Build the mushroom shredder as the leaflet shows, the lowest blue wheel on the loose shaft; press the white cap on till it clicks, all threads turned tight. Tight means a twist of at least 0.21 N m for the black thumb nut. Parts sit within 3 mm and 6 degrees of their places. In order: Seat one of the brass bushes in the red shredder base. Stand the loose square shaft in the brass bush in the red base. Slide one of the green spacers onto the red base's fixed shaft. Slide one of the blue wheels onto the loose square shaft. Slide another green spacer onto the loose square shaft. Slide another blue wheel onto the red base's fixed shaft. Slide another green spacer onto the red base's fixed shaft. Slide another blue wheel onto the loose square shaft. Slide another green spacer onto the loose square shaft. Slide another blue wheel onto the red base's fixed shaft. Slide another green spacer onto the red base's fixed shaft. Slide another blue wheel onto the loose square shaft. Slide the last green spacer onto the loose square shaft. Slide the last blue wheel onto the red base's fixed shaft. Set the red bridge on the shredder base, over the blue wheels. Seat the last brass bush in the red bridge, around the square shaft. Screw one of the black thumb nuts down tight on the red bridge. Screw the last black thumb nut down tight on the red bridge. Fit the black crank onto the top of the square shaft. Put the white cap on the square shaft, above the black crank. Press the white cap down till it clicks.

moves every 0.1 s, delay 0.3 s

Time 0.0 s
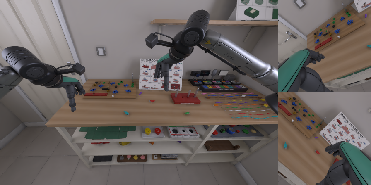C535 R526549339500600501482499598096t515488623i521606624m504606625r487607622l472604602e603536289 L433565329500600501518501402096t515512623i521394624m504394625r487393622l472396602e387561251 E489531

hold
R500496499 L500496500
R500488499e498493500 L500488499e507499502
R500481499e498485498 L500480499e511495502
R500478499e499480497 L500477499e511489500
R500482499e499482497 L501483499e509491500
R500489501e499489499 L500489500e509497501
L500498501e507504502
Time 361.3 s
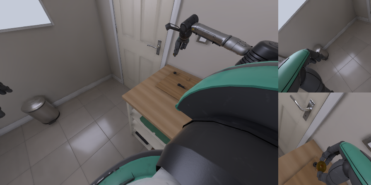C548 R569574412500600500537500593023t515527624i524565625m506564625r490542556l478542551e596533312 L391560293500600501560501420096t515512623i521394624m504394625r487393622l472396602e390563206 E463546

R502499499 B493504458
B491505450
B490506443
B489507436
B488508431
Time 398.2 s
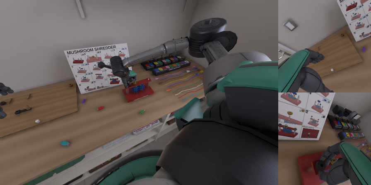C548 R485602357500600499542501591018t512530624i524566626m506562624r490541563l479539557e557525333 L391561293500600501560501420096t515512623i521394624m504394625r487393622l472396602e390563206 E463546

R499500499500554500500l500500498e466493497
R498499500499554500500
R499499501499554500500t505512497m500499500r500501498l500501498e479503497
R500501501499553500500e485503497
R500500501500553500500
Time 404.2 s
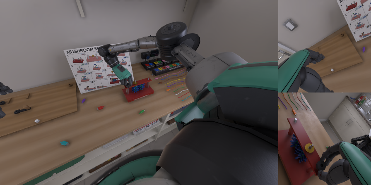C548 R483602357500600501578501437019t514529624i523566625m506561624r491541557l479541552e529528332 L391560293500600501560500420096t515512623i521394624m504394625r487393622l472396602e390563206 E463546

R502500502499550501500
R501500501499531501500
R501501500500511500500
R501501499500502500500
R501500499
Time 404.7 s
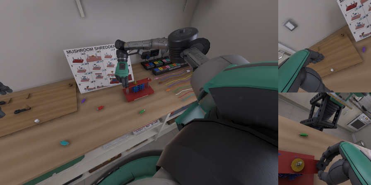C548 R483602358500600500495500400019t513529624i523566625m506561624r490543556l478542551e540531334 L391560293500600501560501420096t515512623i521394624m504394625r487393622l472396602e390563206 E463546

R501500499500499501500t503508498i500495499
R502501499500496501500t501503500i500498500m500499500
R502501498500493501500t500499500i500501500m500501500
R502501498500492501500t500499500m500502500
R501501499500488500500t500499500i500503500m500503500
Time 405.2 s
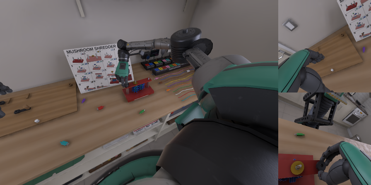C548 R483602358500600500492500400019t513529624i524566625m506561624r490543556l478542551e543532334 L391560293500600501560500420096t515512623i521394624m504394625r487393622l472396602e390563206 E463546

R501500499501472500500t501499500i500503500m500503500
R501500498501456500500t501495499i500506500m500507500r500499501l500499501
R500499497500449500500t501495500i500503500m500507501r500499502
R499498497500448500500t501496500r500498506l501498505e481490496
R500498498501447500500t501499500m500503501r500499504l501499504
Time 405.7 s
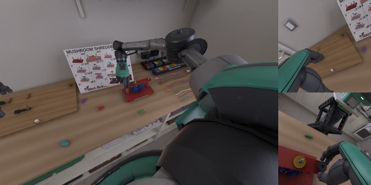C548 R484602358499600500525500403026t514525625i524569625m506565624r490543556l478542551e538532334 L391560293500600501560501420096t515512623i521394624m504394625r487393622l472396602e389563206 E463546

R502499499501447499500l501498504
R503499500501448499500r500498503l500499504
R502499500501448500500r500498503l500500504
R501499500501448500500r500499503
R502499500501448499500e517483500
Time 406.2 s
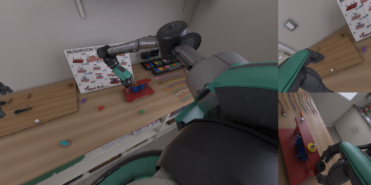C548 R484602357500600499595500468035t515521624i524571625m506572625r490541561l479539556e530528333 L391560293500600501560501420096t515512623i521394624m504394625r487393622l472396602e390563206 E463546

R502499500500449499500r500501501
R501500501500449499500r500501501
R501500501500448500500r500501501
R501500501500448500500e543501498
R501500501500449500500e551512496
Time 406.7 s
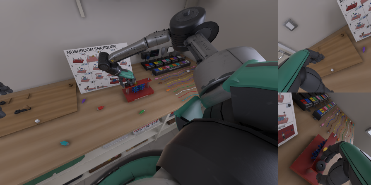C548 R485602357500600499579500561035t515521624i524571625m506572625r490540565l479539560e539520333 L391560293500600501560500420096t515512623i521394624m504394625r487393622l472396602e390563206 E463546

R502500502500449500500
R501500502500448500500e554518488
R500499503501451500500
R502500502501470501500
R501500501500490501500
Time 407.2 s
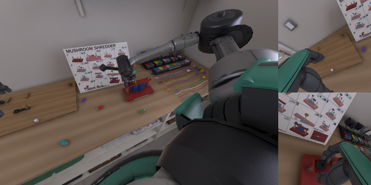C548 R485601357501600499493501600035t515521624i524571625m506572625r490540566l479539560e563520330 L391559293500600501560500420096t515512623i521394624m504394625r487393622l472396602e389563206 E463546

hold
hold
hold
hold
R502500501
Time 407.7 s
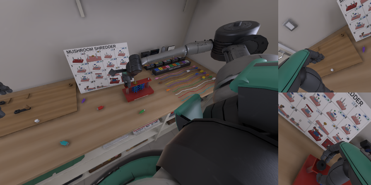C548 R484601357501600500457500590035t515521624i524571625m506572625r490540566l479539560e575525326 L391560293500600501560500420096t515512623i521394624m504394625r487393622l472396602e390563206 E463546

hold
hold
hold
R499500500500503500500t500505500i500494500m500494500
R498500500500509500500t500511500i500489500m500489500
R498500499500526500500t500503500i500499500m500498500
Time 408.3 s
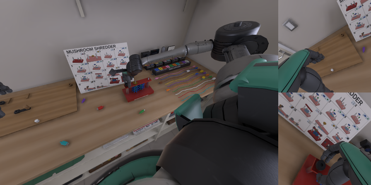C548 R485601357501600500458500591035t515521624i524571625m506572625r490540566l479539560e575525326 L391560293500600501560501420096t515512623i521394624m504394625r487393622l472396602e389563206 E463546

R499500498500543501500t501505499i499498499m500499499r500500498l500500498
R499500497500552501500t502509497i499497498m500499498r500500497l501500497
R499499497500554500500
R499499498500554499500t502509498i500494499m500496499r500500497l501501497e451501508
R499499498500554499500r500500497
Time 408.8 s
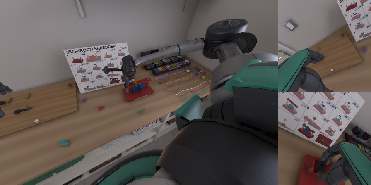C548 R484602357500600500494500600024t514527624i524567625m506566625r490540565l479539559e566524330 L391560293500600501560501420096t515512623i521394624m504394625r487393622l472396602e389563206 E463546

R499498498499554500500l500500498
R499499498499553500500t503509498i498493498m500497499r500500497l500500498e465502499
R499499499499553500500i498492498l500500498e466493497
R498499499500553500500r500501497l500501498
R498500499500553500500e479503497
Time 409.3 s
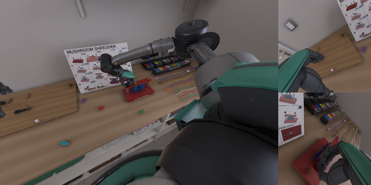C548 R484602357499600500581501559020t514530623i525566625m506563624r491540561l479540555e543527334 L391560293500600501560501420096t515512623i521394624m504394625r487393622l472396602e390563206 E463546

R498499500499553500500
R499499501499553500500t501510498r499501499l500501498
R499500500499553501500
R499500501500553501500
R500500501500553500500r500501499e518505503
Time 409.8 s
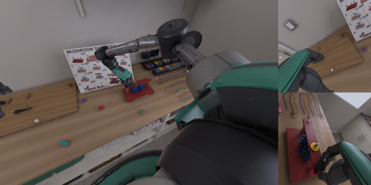C548 R484602357500600500593500463019t515529624i524566625m506562624r491541557l479541552e529527332 L391560293500600501560500420096t515512623i521394624m504394625r487393622l472396602e390563206 E463546

R500501501499553500500
R500501501499549501500
R500500500500530501500
R500500499500511500500
R500500499
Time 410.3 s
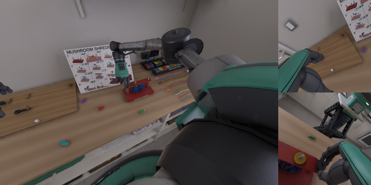C548 R483603358500600500518500402019t514529624i524565625m506561624r490542556l478542551e536532334 L391560293500600501560501420096t515512623i521394624m504394625r487393622l472396602e390563206 E463546

hold
Rt503508498i499495499m500499500
R500500499500496501500t501503500i500498500m500499500
R500500499500493501500t500499500i500501500m500501500
R500500498500492500500t500499500i500501500m500502500
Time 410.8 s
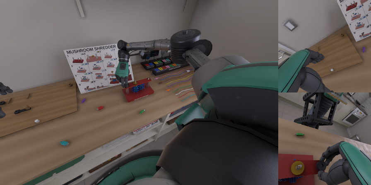C548 R483603358500600500491500400019t514529624i524565625m506561624r490542556l478542551e543533334 L391560293500600501560500420096t515512623i521394624m504394625r487393622l472396602e390563206 E463546

R500500498501488499500t500499500i500502500m500503500
R500500499501473500500t500499500i500503500m500503500
R500500498501457500500t500496500i500505500m500506501r500499501l500499501
R500500498501449500500t500495500m500506501r500497503
R501498498501447499500t501497500m500505501r500498506l500499504e480490497
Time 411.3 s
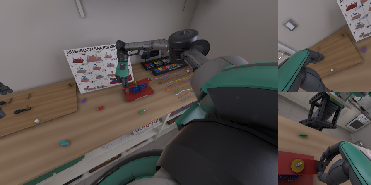C548 R483603358500600500504500400024t514526625i524566626m506563624r490542556l478542551e540533334 L391560293500600501560501420096t515512623i521394624m504394625r487393622l472396602e390563206 E463546

R502498498501447499500l500499503
R502499499500447499500m500502501r500500503l501499506
R502499500500448499500m500501500r500500502
R502498500501448499500m500501500r500500502l501499504e509483500
R502499499501448500500r500500502l500500502
